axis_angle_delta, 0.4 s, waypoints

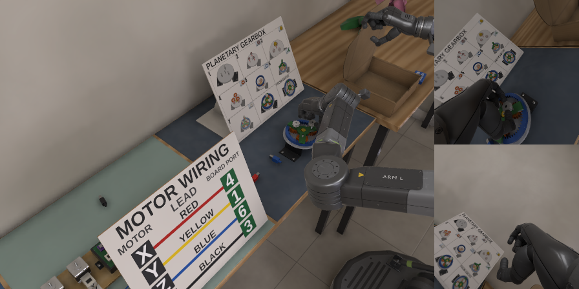R 516 -194 344, 72 16 -67, 62 28 73, 20, tips 17 23 107, 17 71 108, 7 44 74, -10 41 66, -21 39 59. L 534 0 90, 4 0 -100, -91 42 -4, 10, tips 18 -29 106, 18 -64 108, 6 -44 65, -10 -42 57, -21 -41 52. Base. Camera 133 899 958, 47 -51 -72, -74 -67 0

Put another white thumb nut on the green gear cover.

right position: 0.0 0.0 0.0; rotation: -0.15 -0.99 0.07 0.1; gripper: 2.0; thumb: 0.0 0.0 0.0; index: 0.0 0.0 0.0; middle: 0.0 0.0 0.0; ring: 0.0 0.0 0.0; little: 0.1 0.0 -0.1
left position: 0.0 0.1 -1.0; gripper: 0.7; thumb: -0.1 -0.1 -0.1; index: 0.1 0.3 -0.2; middle: 0.0 0.0 0.0; ring: 0.0 0.0 0.1; little: 0.0 0.0 0.1
base: 0.0 0.0 0.0
